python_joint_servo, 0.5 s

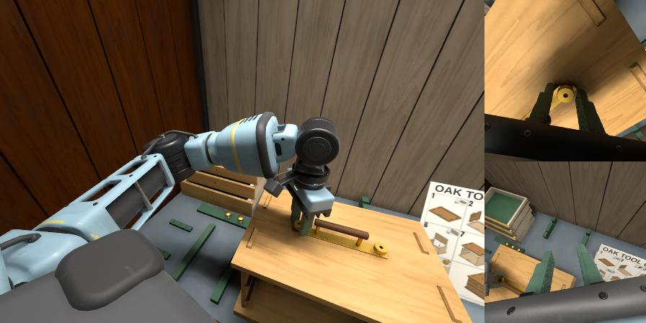R joints 118 12 -48 45 78 -89 -15, 662 -103 533, 46 51 -72, 75 -67 0, 34. L joints 100 33 -75 105 91 -103 -149, 441 131 250, 0 -1 -100, 66 75 -1, 33. Torso joints 491. Base. Head 37 31. Camera 120 54 599, 68 52 -51, 60 -80 0
right.servo_j([2.051, 0.215, -0.829, 0.791, 1.361, -1.552, -0.256])
right.gripper.move(0.034)
left.servo_j([1.753, 0.573, -1.301, 1.835, 1.591, -1.804, -2.605])
left.gripper.move(0.033)
torso.move(0.491)
base.move(0.000, 0.000, 0.000)
head.move(0.647, 0.540)

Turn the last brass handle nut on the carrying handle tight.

right.servo_j([2.049, 0.214, -0.830, 0.788, 1.361, -1.551, -0.258])
left.servo_j([1.849, 0.581, -1.385, 1.827, 1.655, -1.757, -1.836])
head.move(0.645, 0.539)
